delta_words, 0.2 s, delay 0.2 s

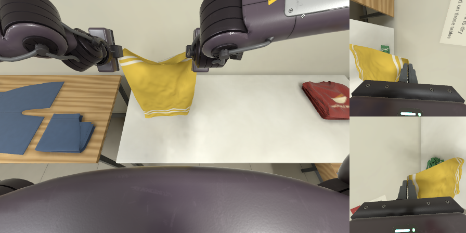R 78 292 434, 0 56 83, 0 83 -56, 3. L -202 291 434, 1 56 83, 0 -83 56, 2. Base. Head 0 60. Camera 1636, 0 87 50, 100 0 0

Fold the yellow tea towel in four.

R right 1 tipaway 0 open 2 L right 1 open 3 B515389500 E500501
